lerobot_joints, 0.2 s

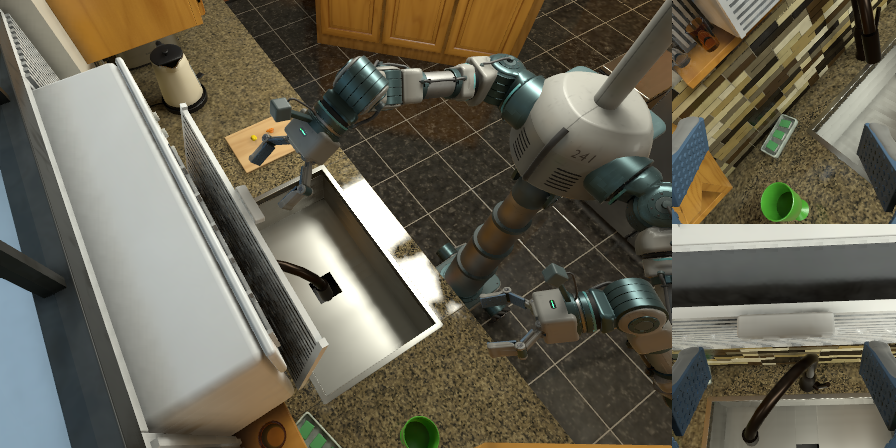R joints 99 18 -49 67 -139 90 34, 709 -162 1548, 82 -2 -57, -3 -100 -1, 96. L joints 57 55 -23 126 -111 73 -5, 513 209 1418, 77 -48 -42, -64 -64 -43, 96. Torso joints 559. Base. Camera 821 215 2096, -26 -40 -88, -83 55 0
{"right_j1.pos": 99.2, "right_j2.pos": 17.7, "right_j3.pos": -49.0, "right_j4.pos": 66.9, "right_j5.pos": -139.2, "right_j6.pos": 90.2, "right_j7.pos": 34.1, "right_grip.pos": 100, "left_j1.pos": 57.3, "left_j2.pos": 55.2, "left_j3.pos": -23.2, "left_j4.pos": 126.3, "left_j5.pos": -111.3, "left_j6.pos": 72.5, "left_j7.pos": -4.9, "left_grip.pos": 100, "t1.pos": 558.5, "forward.pos": 0.0, "left.pos": 0.0, "turn_left.pos": 0.0}

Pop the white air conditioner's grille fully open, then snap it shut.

{"right_j1.pos": 99.1, "right_j2.pos": 17.8, "right_j3.pos": -49.1, "right_j4.pos": 66.7, "right_j5.pos": -139.6, "right_j6.pos": 89.8, "right_j7.pos": 34.4, "right_grip.pos": 100, "left_j1.pos": 57.5, "left_j2.pos": 55.0, "left_j3.pos": -23.3, "left_j4.pos": 126.3, "left_j5.pos": -111.4, "left_j6.pos": 72.7, "left_j7.pos": -4.8, "left_grip.pos": 100, "t1.pos": 558.5, "forward.pos": 0.1, "left.pos": -0.2, "turn_left.pos": 0.0}
